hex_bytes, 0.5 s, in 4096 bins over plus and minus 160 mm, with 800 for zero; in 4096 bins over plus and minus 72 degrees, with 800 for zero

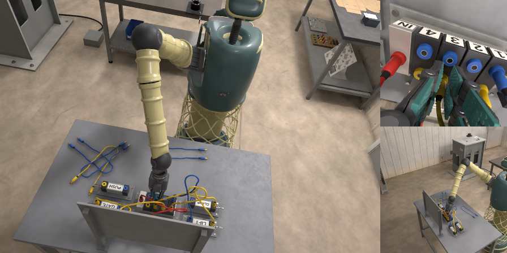R -15 1205 494, -4 94 -35, 99 -1 -14, 13. Base. Camera 1299, 9 79 61, 99 -11 0

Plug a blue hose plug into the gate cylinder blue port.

7F77FD7928018057FEC7B800800800
